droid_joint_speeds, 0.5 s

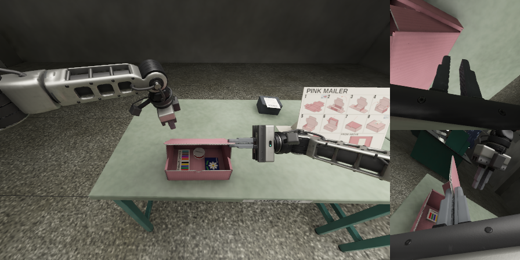R joints 59 62 -86 98 -2 54 16, 402 -116 212, 0 100 0, 68 0 74, 2. L joints 92 30 -93 95 -101 77 -8, 513 88 198, 27 -8 -96, 93 27 24, 16. Torso joints 451. Base. Head 0 43. Camera 123 0 529, 73 0 -68, 0 -100 0

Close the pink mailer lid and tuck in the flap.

[-0.05, 0.00, 0.01, 0.01, -0.01, 0.00, -0.11, 1.00, -0.21, -1.01, -0.09, -1.36, 0.09, -0.02, -0.81, 1.00, 0.000, 0.000, 0.000, 0.000, 0.00, 0.00]
